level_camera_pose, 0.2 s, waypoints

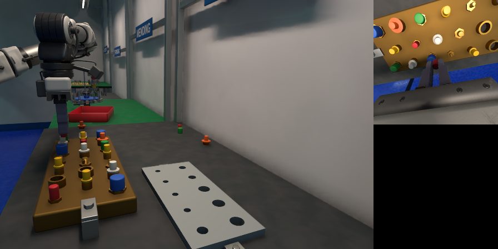R -292 150 569, 1 100 0, 40 0 -91, 13. Base. Camera 256, 1 23 97, 100 -3 0
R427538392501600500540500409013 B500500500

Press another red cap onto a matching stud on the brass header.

R429540384501600500540499409000
